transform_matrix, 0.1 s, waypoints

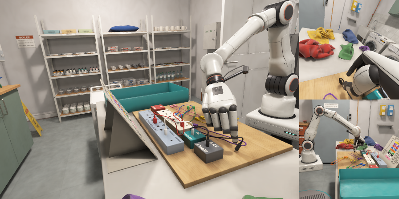R 615 51 86, -9 25 -96, 84 54 6, 9, tips 21 45 177, 22 89 178, 9 61 106, -14 57 93, -30 55 85. Base. Camera 1134 312 388, -53 -80 -29, -82 57 -6
matrix: -0.540 0.837 -0.091 0.615 0.800 0.544 0.255 0.051 0.263 0.065 -0.963 0.086; gripper: 0.009; thumb: 0.021 0.045 0.177; index: 0.022 0.089 0.178; middle: 0.009 0.061 0.106; ring: -0.014 0.057 0.093; little: -0.030 0.055 0.085
base: 0.000 0.000 0.000

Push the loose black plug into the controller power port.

matrix: -0.540 0.837 -0.092 0.615 0.800 0.544 0.255 0.051 0.263 0.064 -0.963 0.107; thumb: 0.022 0.045 0.176; index: 0.022 0.088 0.178
